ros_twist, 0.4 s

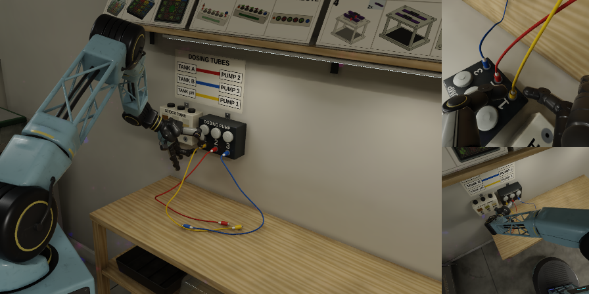R 797 457 1050, 75 -36 -55, -21 66 -72, 28, tips 0 -27 157, 30 124 157, 0 25 160, -30 125 157. Base. Camera -18 -726 1632, 57 73 -37, 80 -60 5

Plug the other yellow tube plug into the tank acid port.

twist: {linear: {x: -0.131, y: -0.010, z: 0.031}, angular: {x: 0.21, y: 0.06, z: -0.01}}
gripper: {position: 0.027}
thumb: {thumb_x: 0.000, thumb_y: 0.000, thumb_z: 0.000}
index: {index_x: 0.000, index_y: 0.000, index_z: 0.000}
middle: {middle_x: 0.000, middle_y: 0.000, middle_z: 0.000}
ring: {ring_x: 0.000, ring_y: 0.000, ring_z: 0.000}
cmd_vel: {linear: {x: 0.000, y: 0.000}, angular: {z: 0.000}}
